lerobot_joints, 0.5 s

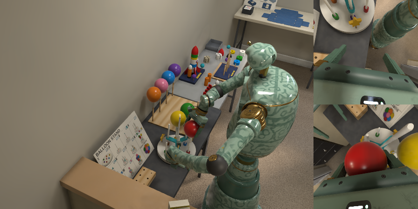R joints 47 5 -70 112 70 -115 71, 355 101 231, 28 35 -89, 78 -63 -1, 96. L joints 65 70 -94 101 124 -64 -67, 363 305 142, -9 -48 -87, -98 18 0, 110. Torso joints 411. Base. Camera 161 1460 1497, 23 -75 -62, -95 -32 4
{"right_j1.pos": 47.2, "right_j2.pos": 4.6, "right_j3.pos": -69.8, "right_j4.pos": 111.6, "right_j5.pos": 70.1, "right_j6.pos": -114.7, "right_j7.pos": 70.9, "right_grip.pos": 87, "left_j1.pos": 65.3, "left_j2.pos": 70.2, "left_j3.pos": -93.6, "left_j4.pos": 100.7, "left_j5.pos": 124.2, "left_j6.pos": -63.6, "left_j7.pos": -66.5, "left_grip.pos": 100, "t1.pos": 410.9, "forward.pos": 0.0, "left.pos": 0.0, "turn_left.pos": 0.0}

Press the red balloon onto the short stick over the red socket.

{"right_j1.pos": 46.4, "right_j2.pos": 4.5, "right_j3.pos": -71.2, "right_j4.pos": 110.0, "right_j5.pos": 66.8, "right_j6.pos": -112.9, "right_j7.pos": 69.2, "right_grip.pos": 77, "left_j1.pos": 65.3, "left_j2.pos": 70.2, "left_j3.pos": -93.6, "left_j4.pos": 100.7, "left_j5.pos": 124.2, "left_j6.pos": -63.6, "left_j7.pos": -66.5, "left_grip.pos": 100, "t1.pos": 410.8, "forward.pos": -0.1, "left.pos": 0.1, "turn_left.pos": 0.0}
